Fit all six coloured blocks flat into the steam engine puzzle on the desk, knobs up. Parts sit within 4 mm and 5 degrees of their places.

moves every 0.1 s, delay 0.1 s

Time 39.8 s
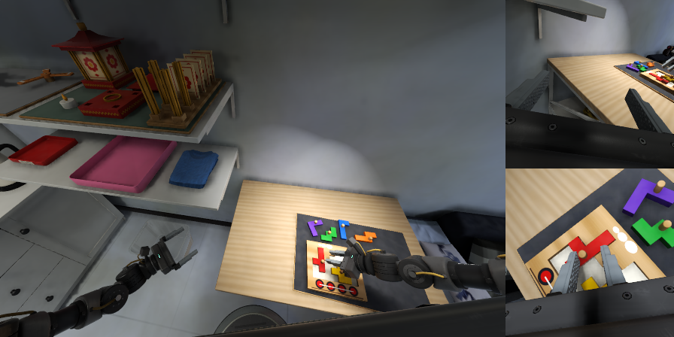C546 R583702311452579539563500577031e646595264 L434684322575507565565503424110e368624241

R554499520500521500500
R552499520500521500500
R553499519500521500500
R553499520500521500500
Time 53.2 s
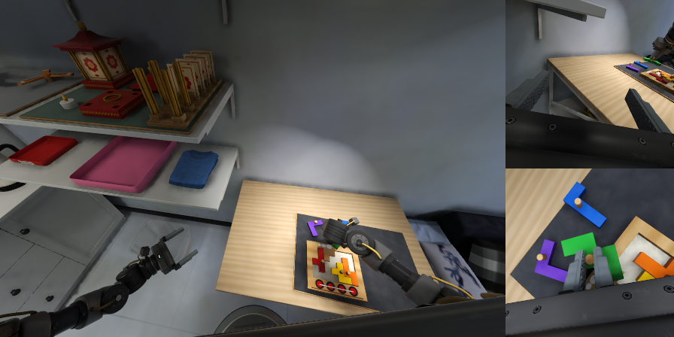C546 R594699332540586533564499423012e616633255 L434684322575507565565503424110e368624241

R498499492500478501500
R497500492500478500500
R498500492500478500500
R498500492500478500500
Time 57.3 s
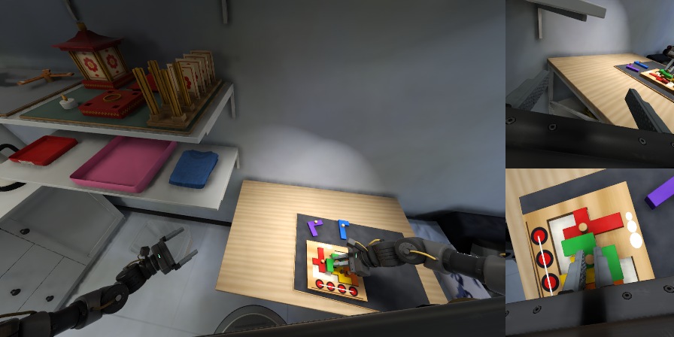C546 R587708306450586513525500597012e644601262 L434684322575507565565503424110e368624241

R500512500
R500509500
R500505500
hold
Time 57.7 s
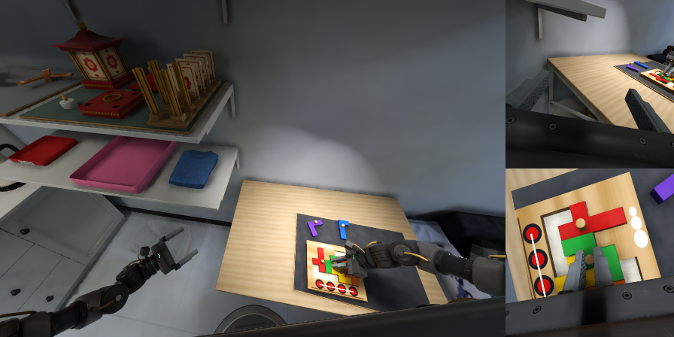C546 R587713306450586513525500597012e641605262 L434684322575507565565503424110e368624241

hold
hold
R500500500500500500510
R500500500500500500507
hold
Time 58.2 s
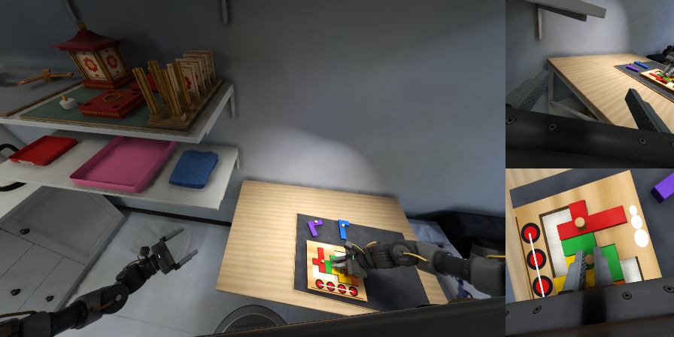C546 R587714306450586513525500597013e641605262 L434684322575507565565503424110e368624241

hold
R500497500
R502490499
R503479504500501501513
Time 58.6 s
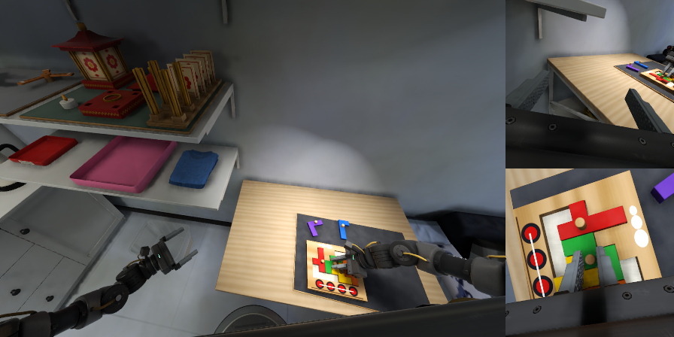C546 R587713306450586513525500597019e641605262 L434684322575507565565503424110e368624241

R504468513500502502500
R500467530501505505500
R497478548502508507500
R493490561503511509500
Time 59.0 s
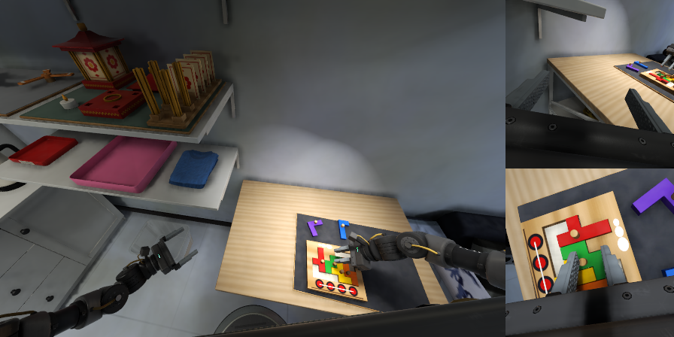C546 R588703313448584516529500596032e644599263 L434684322575507565565503424110e368624242

R492497567504511509500
R491499568504512509500
R492500568504512508500
R492504560504511507500
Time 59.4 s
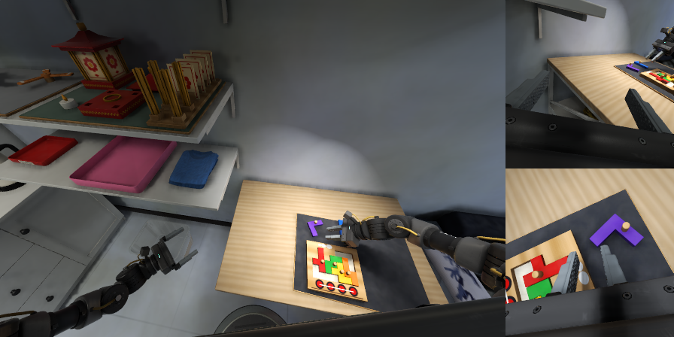C546 R585701338441576528543500590032e638605271 L434684322575507565565503424110e368624241

R494511548504508506500
R496515532503506504500
R498514517
R499509505
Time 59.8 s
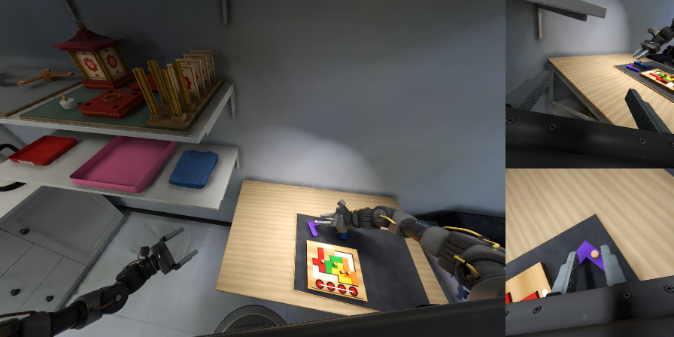C546 R583705355439570537552500586032e627613280 L434684322575507565565503424110e368624241

hold
hold
hold
hold
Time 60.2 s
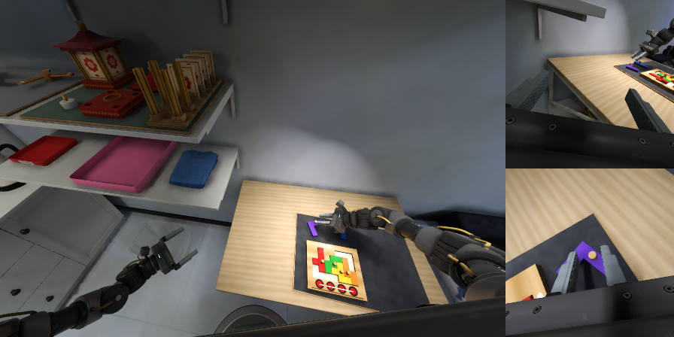C546 R583707355439570537552500585032e625614282 L434684322575507565565503424110e368624241

R499504502
R496509503
R493517504
R491521505
R493520504
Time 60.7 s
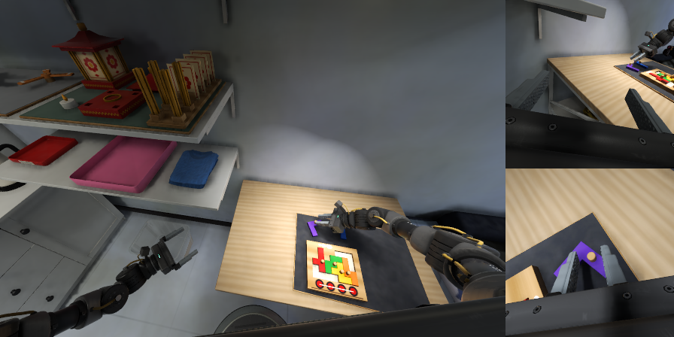C546 R582710356439570537552500585032e622616284 L434684322575507565565503424110e368624241

R496514503
R499507501
hold
hold
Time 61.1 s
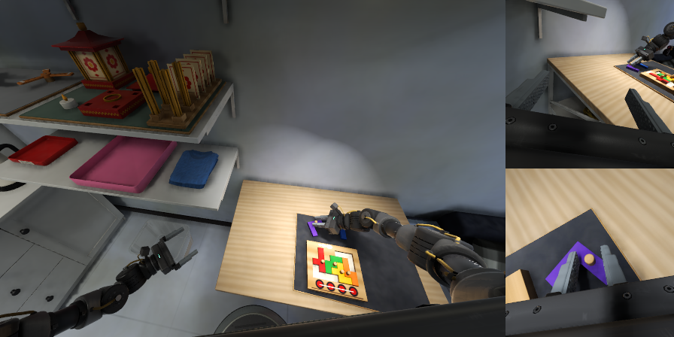C546 R580715357439570537552500585032e616619287 L434684322575507565565503424110e368624241

R500500499500500500475
hold
hold
hold
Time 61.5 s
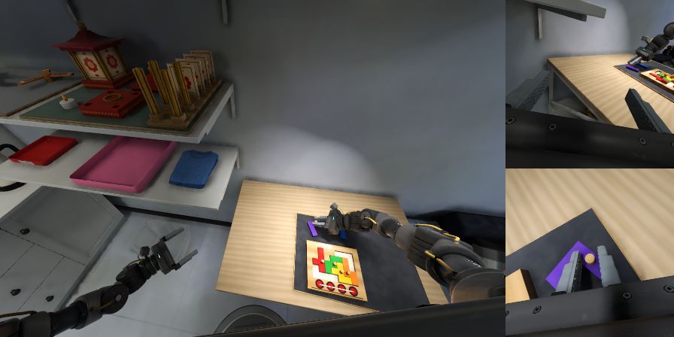C546 R580716357439570537552500585017e616619287 L434684322575507565565503424110e368624241

hold
hold
R500499500
R500494500
R500485500
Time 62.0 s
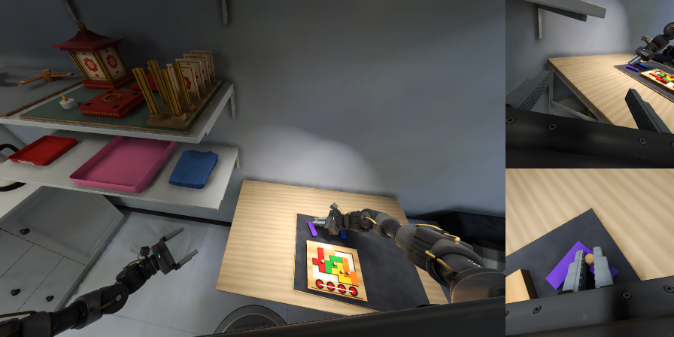C546 R580715357440570537552500585012e616619287 L434684322575507565565503424110e368624241

R501470499500501500500
R503459497500504500500
R506461492500510500500
R509472486500516501500
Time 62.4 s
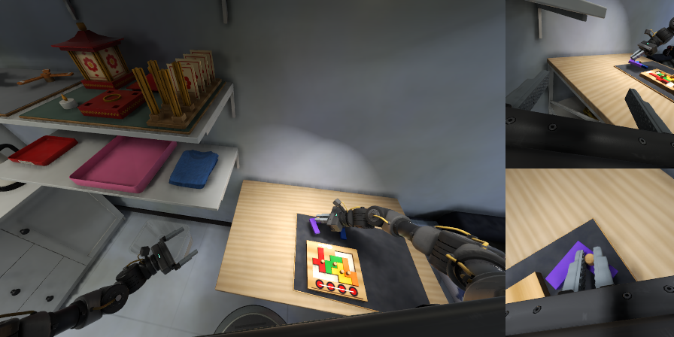C546 R580704357441571539555500583012e624615282 L434684322575507565565503424110e368624241

R511485483500520501500
R512493483500521501500
R512498483500522500500
R512500483500522500500e508505466
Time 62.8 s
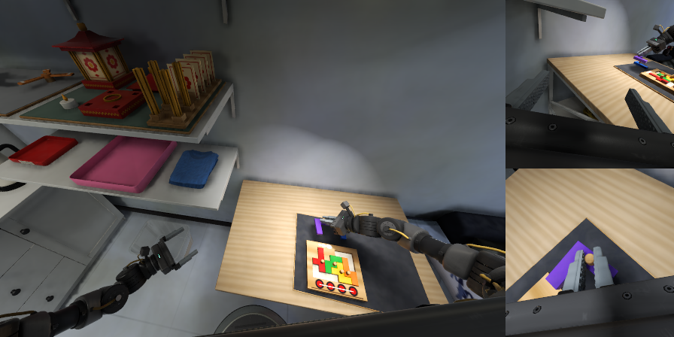C546 R584699351452571552574500567012e634612269 L434684322575507565565503424110e368624242

R511500482501522500500
R512501482501522500500
R512500482501521500500
R512500482500521500500
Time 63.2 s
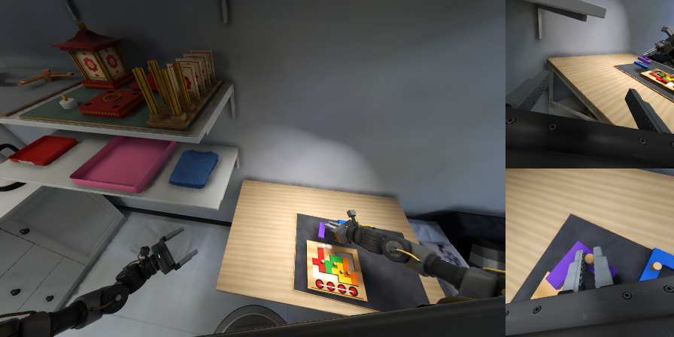C546 R589699344469570564590500543012e637613256 L434684322575507565565503424110e368624241

R512501482500521500500
R512501482500522500500
R512500482500522500500
R512500482500522500500
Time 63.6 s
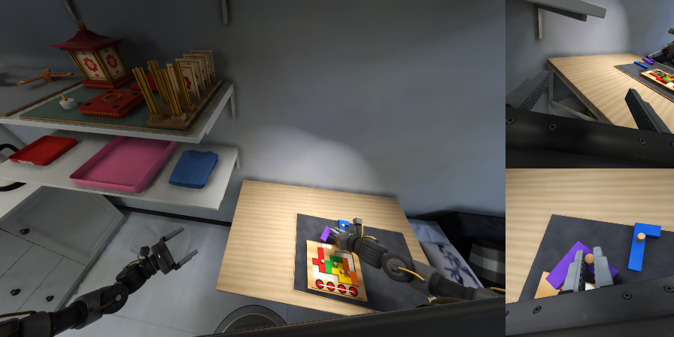C546 R594699337488570570599500517012e637615247 L434684322575507565565503424110e368624241

R512500482500521500500
R512500482500521500500
R512500482500521499500
R512500481500522499500
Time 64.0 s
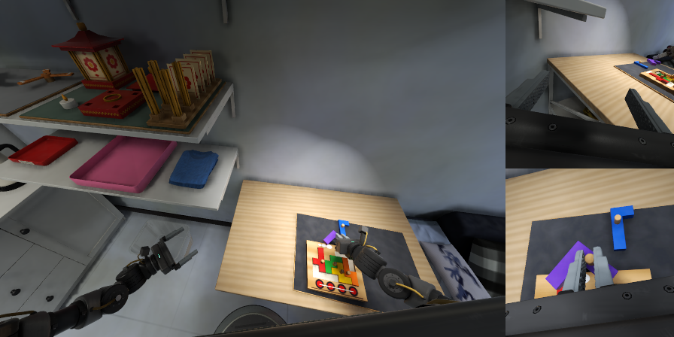C546 R598699330507571570599501489012e634619240 L434684322575507565565503424110e368624241

R512500481500522500500
R513500481500522500500
R513500482501522500500
R512500482501522499500
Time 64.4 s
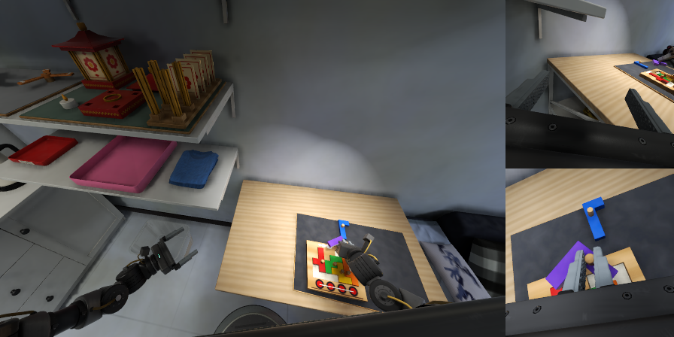C546 R603699323527571565592501462012e628624234 L434684322575507565565503424110e368624241

R512500481500521499500
R512501480500521499500
R512501481500522500500
R511502482500521500500
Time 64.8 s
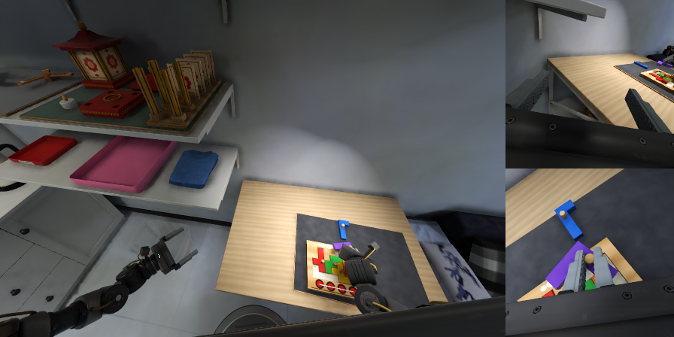C546 R607699316544570556579500438012e620631230 L434684322575507565565503424110e368624241

R510507485500518499500
R508512488500514499500
R505513493500509499500
R502510497
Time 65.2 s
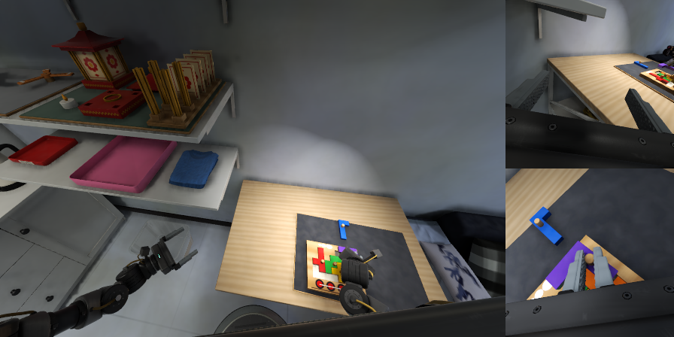C546 R611702310555570545563500422012e610638230 L434684322575507565565503424110e368624241

R501505499500501500500
hold
R500500500
hold
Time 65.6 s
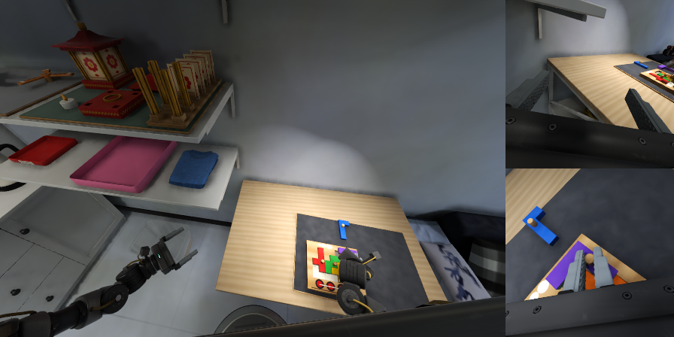C546 R611704310556570544561500421012e608639230 L434684322575507565565503424110e368624241

hold
R499503500
R498507500
R498512500
R499515500
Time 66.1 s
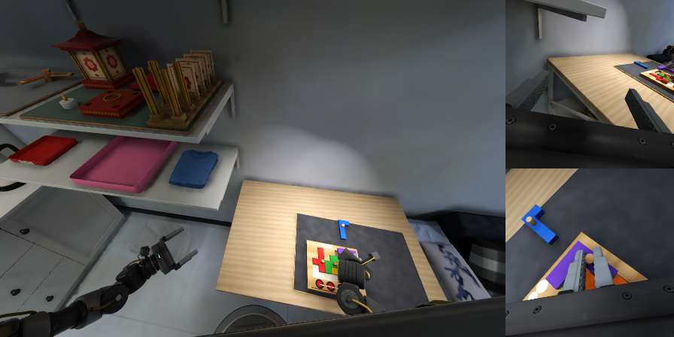C546 R611705310556570544561500421012e608639230 L434684322575507565565503424110e368624241

R500516500
R500515500
R500512500
R500509500
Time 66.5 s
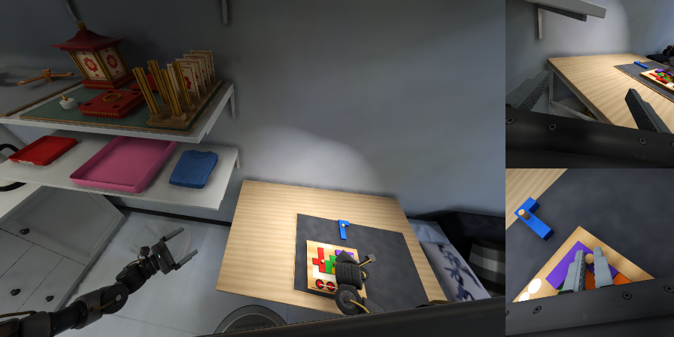C546 R611711310556570544561500421012e606640230 L434684322575507565565503424110e368624241

R500505500
hold
hold
R500501500500500500510
R500501500500500500506
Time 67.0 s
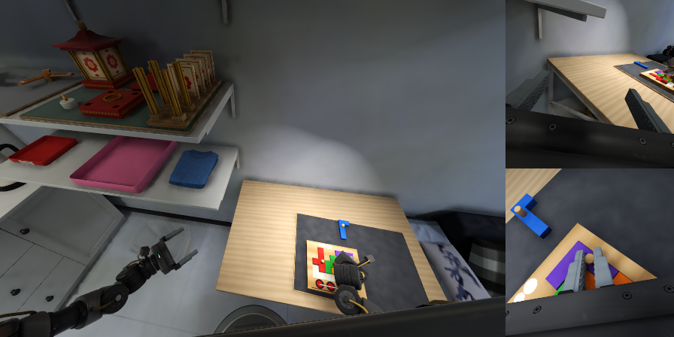C546 R611713310556570544561500421012e605640230 L434684322575507565565503424110e368624241

hold
hold
R500498500
R499493499
R498486499500500500513
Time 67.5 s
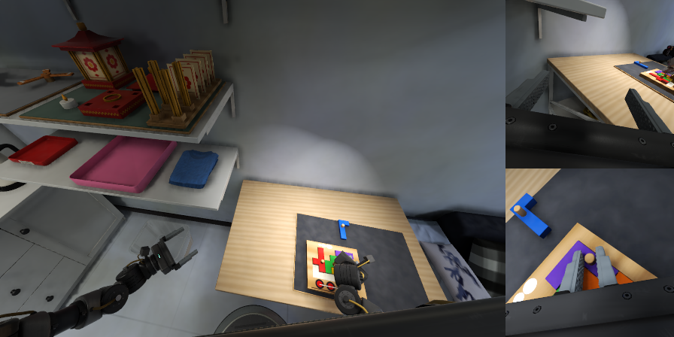C546 R611713310556570544561500421018e605640230 L434684322575507565565503424110e368624241

R497475504
R498467513500501500500
R501472531500503500500
R504484547500504500500
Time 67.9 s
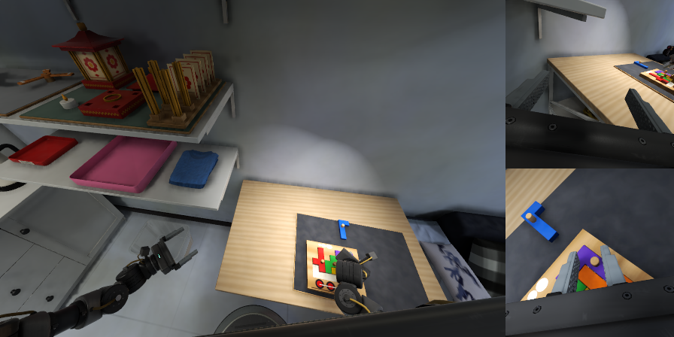C546 R610705311556570544561500421031e607640232 L434684322575507565565503424110e368624242

R506494558500505500500
R506498559500505500500
R506500559500505500500
R506502556500504500500
